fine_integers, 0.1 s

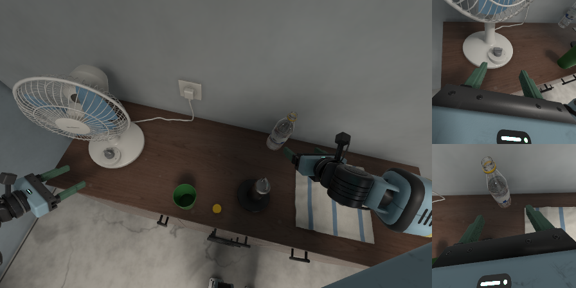R 589 15 189, 68 20 -71, 25 -97 -3, 90. L 359 687 117, 78 -36 -51, -43 -90 -1, 70. Camera 270 248 745, 44 5 -89, 22 -97 6
58873,1484,18864,-27776,-3302,-11336,9000,35918,68692,11702,24960,-5720,14301,6977

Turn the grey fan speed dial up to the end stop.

61403,1996,15141,-26606,-3837,-13351,9000,35945,68652,11679,25019,-5689,14270,6977
